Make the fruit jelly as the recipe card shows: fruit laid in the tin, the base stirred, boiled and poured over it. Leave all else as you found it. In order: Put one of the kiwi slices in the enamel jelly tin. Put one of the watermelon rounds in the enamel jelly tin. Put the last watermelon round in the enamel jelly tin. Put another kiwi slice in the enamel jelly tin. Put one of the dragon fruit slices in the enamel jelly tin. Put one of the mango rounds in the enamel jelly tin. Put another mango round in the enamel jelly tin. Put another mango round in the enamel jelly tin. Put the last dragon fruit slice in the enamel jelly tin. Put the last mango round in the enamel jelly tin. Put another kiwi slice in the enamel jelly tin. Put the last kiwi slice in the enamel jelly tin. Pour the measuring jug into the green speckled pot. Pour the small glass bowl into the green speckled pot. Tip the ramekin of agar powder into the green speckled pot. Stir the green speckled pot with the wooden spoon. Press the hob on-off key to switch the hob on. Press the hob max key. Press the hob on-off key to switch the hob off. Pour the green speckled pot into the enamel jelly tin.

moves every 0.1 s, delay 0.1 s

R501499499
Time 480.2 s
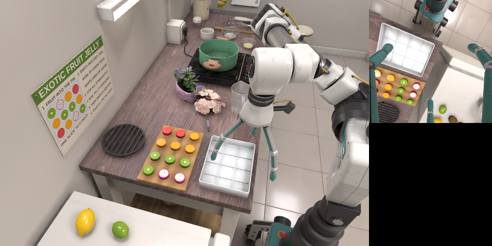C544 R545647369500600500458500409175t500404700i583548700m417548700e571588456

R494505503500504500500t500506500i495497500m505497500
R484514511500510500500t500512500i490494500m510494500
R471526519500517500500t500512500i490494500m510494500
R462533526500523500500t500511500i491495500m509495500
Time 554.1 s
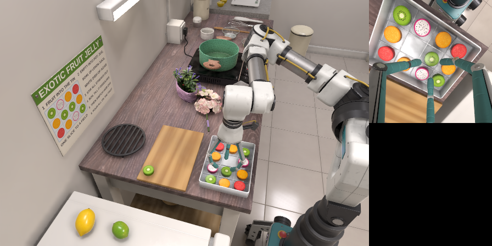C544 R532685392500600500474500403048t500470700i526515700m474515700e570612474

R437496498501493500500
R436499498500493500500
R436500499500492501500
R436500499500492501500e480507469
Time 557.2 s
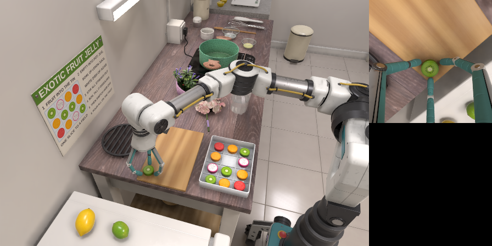C544 R467695392500600500497500400047t500470700i526515700m474515700e549626435

R501499498t500505500m505497500
Rt500505500i495497500m505497500
Rt500505500i495497500m505497500
Rt500501500i495497500m501499500
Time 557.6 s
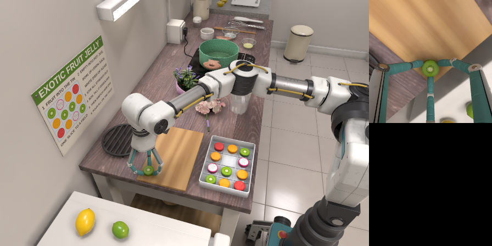C544 R467695392500600500497500400036t500476700i521512700m479512701e549626435

Rt500504499i495497498m506497498
Rt500505498i494497497m507496497
hold
Ri495497498
Rt500504499
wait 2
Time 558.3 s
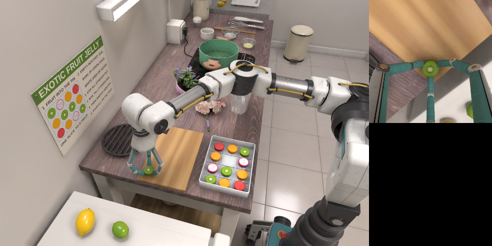C544 R467696392500600500497500400034t500477699i520511699m480512699e549626435

R506483500
R513469501
R530464504e511477529
R548471508e517480546
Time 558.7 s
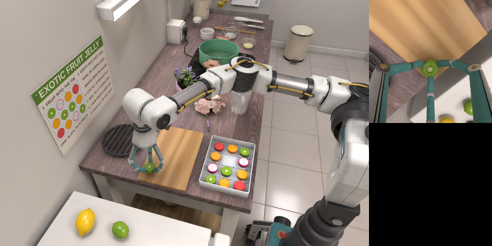C544 R471688392500600500497500400034t500477699i520511699m480512699e551621440

R561483511e523485557
R567492512500500499500
R569497511
R569499511
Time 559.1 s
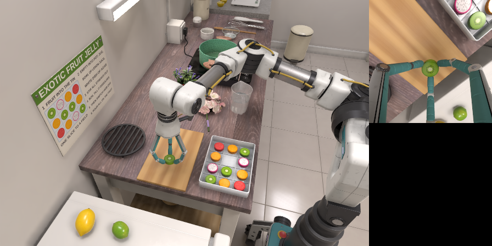C544 R493684396499600500497500400034t500477699i520511699m480512699e560617460

R569499510i494497499m505496499e529496544
R569500510e530494540
R569499510
R569499510
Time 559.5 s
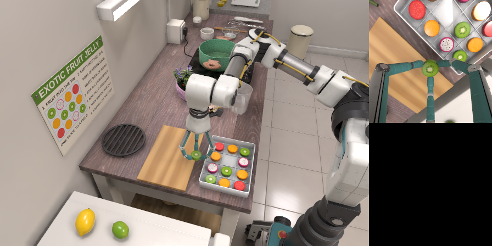C544 R517684400499600500497500400034t500477699i520511700m480512700e571614475

R569499511
R566503510
R551516507
R532530504
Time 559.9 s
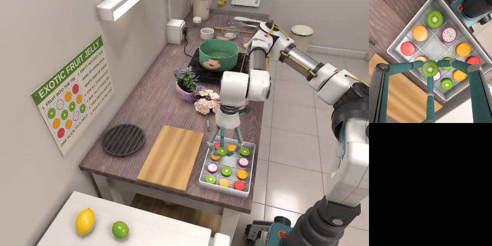C544 R539685404499600500497500400034t500477699i520511700m480512700e581615486

R515535501e504519509
R505530499
R501518498
hold
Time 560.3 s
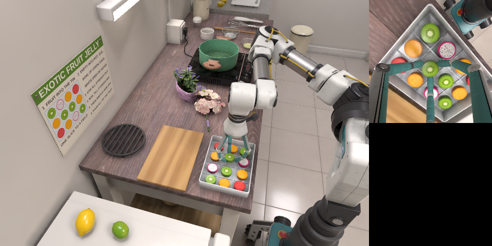C544 R543696405500600500497500400034t500477699i520511700m479512700e581620488

hold
hold
R501500499t500503500i496497499m505497499
Rt500501500i499499500m502499500
Rt500499500i501500500m499500500
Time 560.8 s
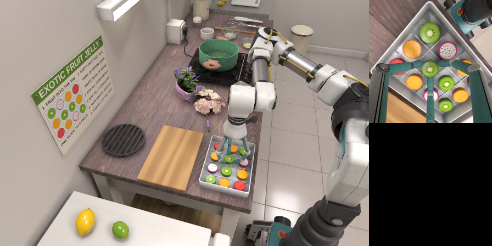C544 R543697405500600500497500400035t500476700i520511700m479512700e581621488

R500497499i501501500m499501500
R500487499t500498500i502501500m498501500
R500475499t500498500i502502500m498501500
R501464499t500495500i505503500m495503500
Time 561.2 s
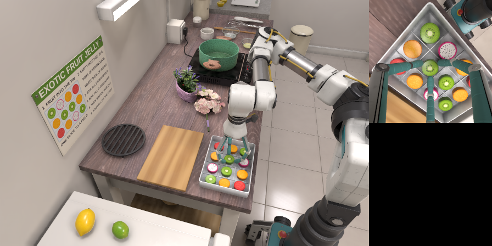C544 R543693405500600500497500400039t500474699i522513700m477513700e582619488

R501461498
R501470498
Rm499500499
Rm500500499
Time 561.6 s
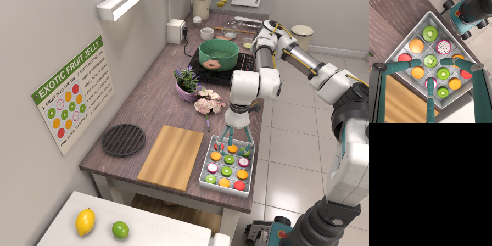C544 R543683405500600500497500400048t500470699i526515700m473515700e583613487

hold
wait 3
R499499499
hold
hold
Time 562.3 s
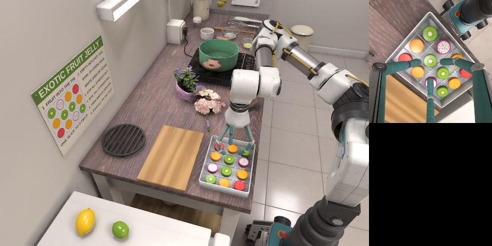C544 R543683405500600500497500400048t500470699i526515700m473515699e583613487

hold
hold
R500500497500507500500t500494500i505503500m496503500
R498500495500515500500t500489500i509506500m491505500e500495498
R497501494500523501500t500484500i513508500m486508500
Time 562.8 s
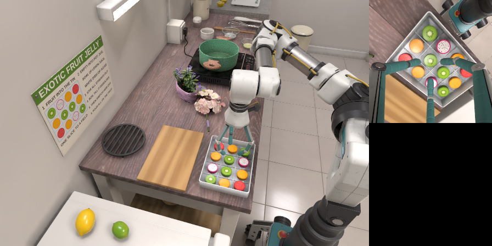C544 R543683405501600500490500401058t500464699i531518700m470518699e583613486

R496501493500528501500t500483500i515509500m485509500
R497502493500531500500t500483500i516509500m484509500
R496501492500532500500t500488500
R496501492500532500500
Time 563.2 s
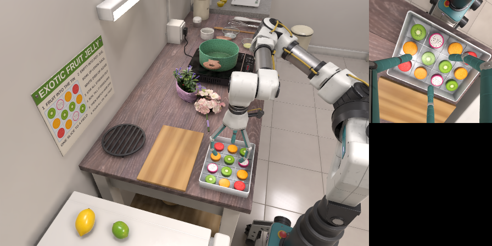C544 R541684403500600500456500410100t500443700i549529700m451528699e581610484

R496501492500532500500e498491494
R496501493500532500500
R496501493500532500500
R496501493500532500500
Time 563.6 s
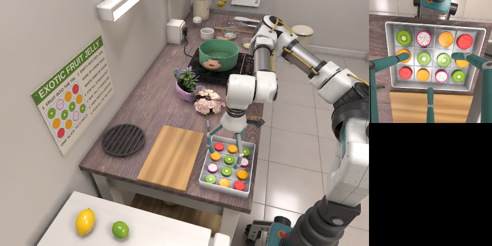C544 R540685400500600500425500434104t500441700i550529700m450529699e580607482

R496501493500532501500
R496501492500532501500
R496501492500531500500
R496501492500532500500
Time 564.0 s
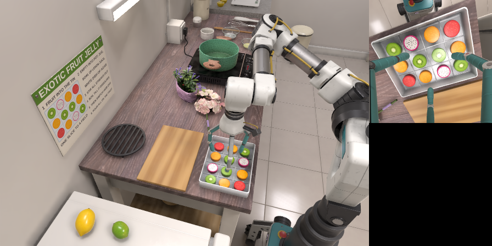C544 R538685398500600500406500467104t500441700i550529700m450529699e579605480

R496501493500531500500e498491493
R496501493500529500500
R497500494500525500500
R498500496500516500500
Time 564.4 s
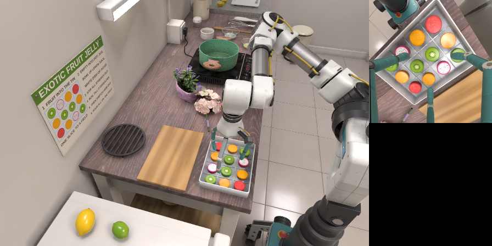C544 R536686396500600500400500502104t500441700i550529700m450529699e578602477

hold
hold
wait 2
R501496498
R501491498501500501500e501502503
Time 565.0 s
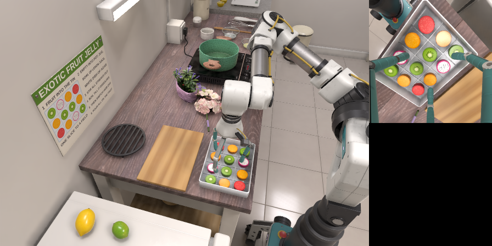C544 R536686396500600500400500509104t500441700i550529700m450529699e578601476

R501485498e502499503
R501480498e503496503
R501475499e504489501
R501471499e506485501
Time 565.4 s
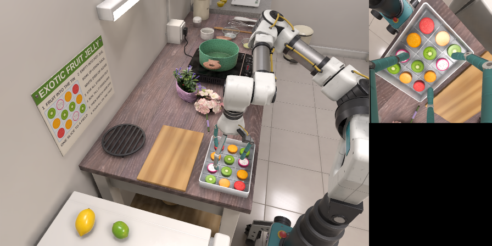C544 R536680396499600501400499509104t500441700i550529700m450529699e578599476

R500468499e506484501
R501470498e505484501
R500471499e505482500
R500473499e505481500
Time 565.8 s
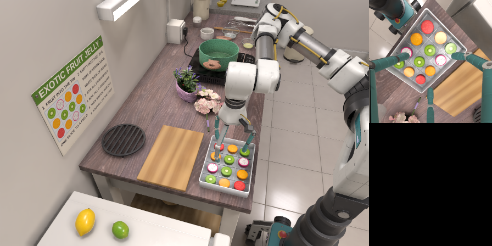C544 R536669396499600501400499509104t500441700i550529700m450529699e580593476

R500475498e504482500
R501475498e504482501
R501474499e504481501
R500471499e504479501
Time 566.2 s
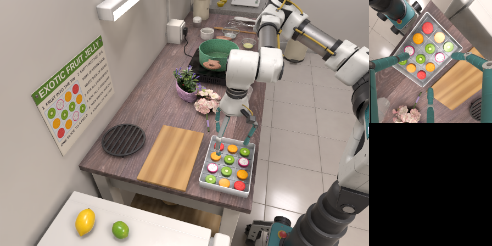C544 R536660396499600501400499509104t500441700i550529700m450529699e581586475

R500471499e504479501
R500474498e503481501
R500475498e502482501
R500474499e502482501
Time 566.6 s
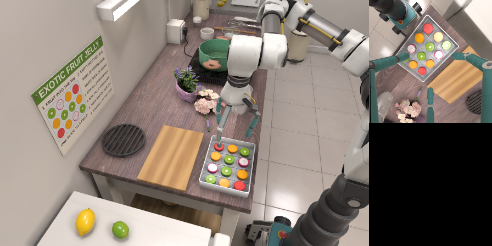C544 R536651396499600501400499509104t500441700i550529700m450529699e581579475

R500474499e502482502
R501474498e502481502
R501474498e502481502
R500475498e501482502
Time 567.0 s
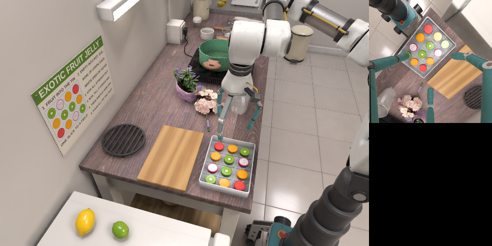C544 R536642396499600501400499509104t500441700i550529700m450529699e582571475

R500474499e501482502
R500474499e501482502
R501475499e501482502
R501475498e500484502
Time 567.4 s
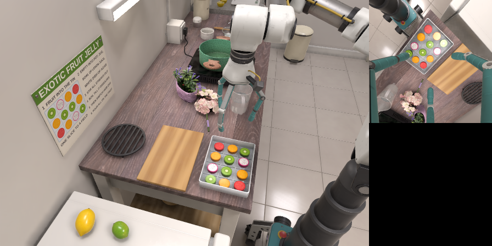C544 R536633396499600501400499509104t500441700i550529700m450529699e582565475

R501475498e500484502
R500477498e500486502
R500482498e500489503
R501488498e499495502
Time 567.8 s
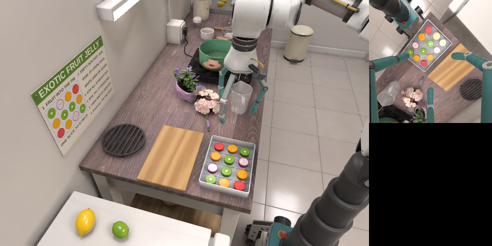C544 R536625396499600501400499509104t500441700i550529700m450529699e581559475

R501493498e499502502
R501497498500500499500e500504502
hold
hold
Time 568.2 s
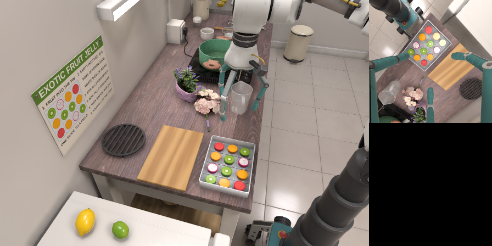C544 R536624396500600500400500509104t500441700i550529700m450529699e580560475

hold
B500498500
B501491502
B501482504
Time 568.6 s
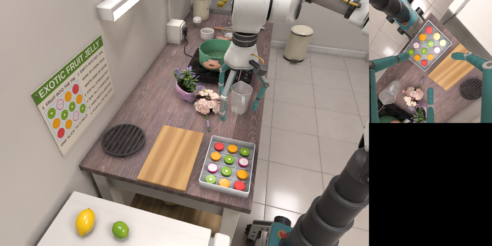C544 R536624396500600501400500509104t500441700i550529700m450529699e581560476

B502471505
R503499505 B503462506
B504454508
B504447510
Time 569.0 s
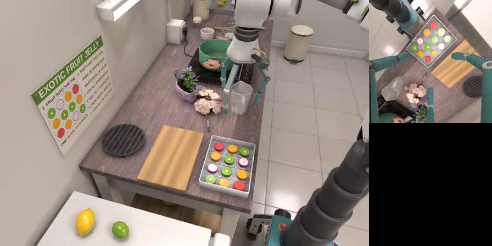C544 R541624408500600501400500507104t500441700i550529700m450529699e585560490

B505441511
B505437512
B505434512
B505431512
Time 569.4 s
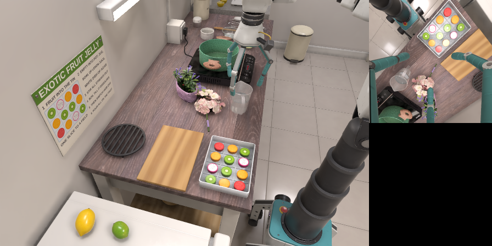C544 R548624431500600501400500503104t500441700i550529700m450529699e589560513

B506430513
B506430513
B506433512
B505436511
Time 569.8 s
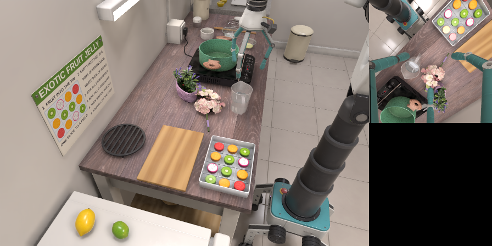C544 R556624456500600500400500500104t500441700i550529700m450529699e593560539

B505441511
B504446510
B504454508
B503462507
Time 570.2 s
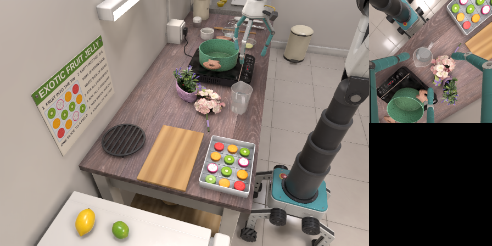C544 R561624476500600500400500497104t500441700i550529700m450529699e595560558

B502471505
B501480504
B501490502
hold
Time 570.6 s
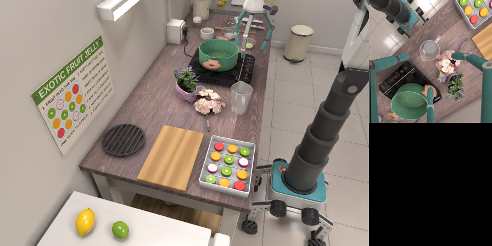C544 R563624484500600500400500495104t500441700i550529700m450529699e595559566

hold
hold
hold
hold
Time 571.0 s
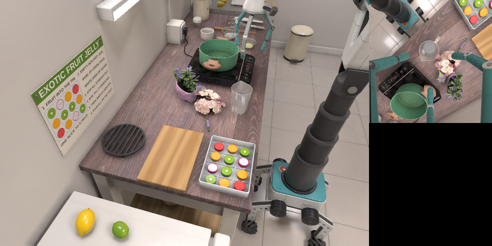C544 R562624482500600501400500495104t500441700i550529700m450529699e596559566

hold
hold
hold
hold
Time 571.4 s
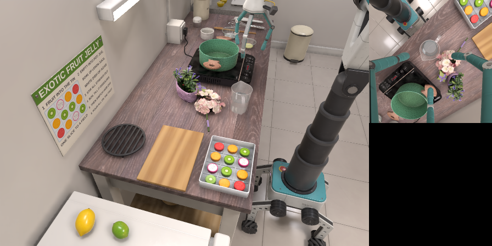C544 R563624483500600500400500496104t500441700i550529700m450529699e596560567

R501502498
R501514498
R502531498
R503548498
R503559498
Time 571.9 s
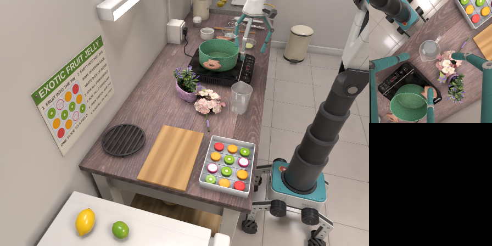C544 R563631483500600501400500496104t500441700i550529700m450529699e596565568

R503564498
R504565498
R504560498
R503552498e503530502
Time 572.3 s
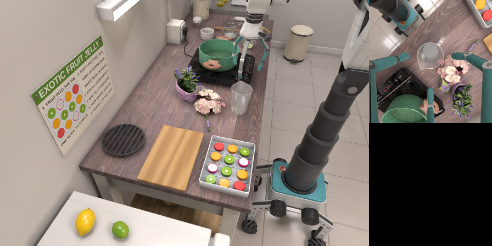C544 R564653483501600501400501496104t500441700i550529700m450529699e595579568

R502533498e502517501
R501516498
hold
hold
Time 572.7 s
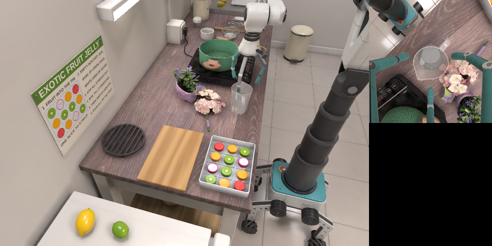C544 R564664483500600501400500496104t500441700i550529700m450529699e596583568

R501499499
hold
hold
hold
R501499500
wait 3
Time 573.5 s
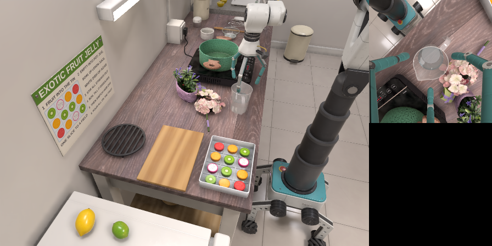C544 R564664483500600500400500496104t500441700i550529700m450529699e596583568

R501499498
hold
R501506498
R500520499
R500534499
R500542499
